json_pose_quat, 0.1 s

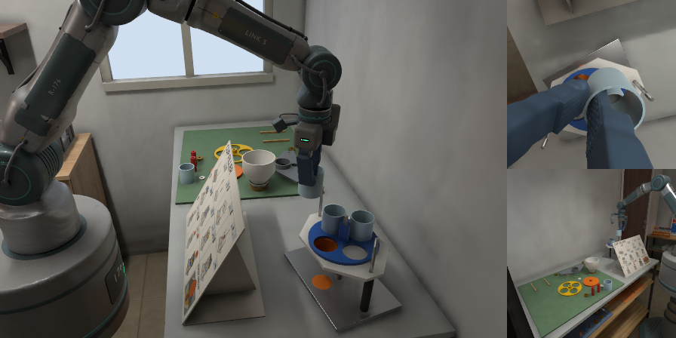R 626 -40 300, -1 1 -100, 53 85 0, 5. Base. Camera 406 -735 733, 12 86 -49, 99 -15 -1
{"arm": {"position": [0.626, -0.040, 0.300], "rotation": [0.007, -0.273, -0.962, -0.003], "gripper": 0.005}, "base": [0.000, 0.000, 0.000]}

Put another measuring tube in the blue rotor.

{"arm": {"position": [0.677, -0.090, 0.285], "rotation": [0.001, -0.273, -0.962, 0.000], "gripper": 0.002}}
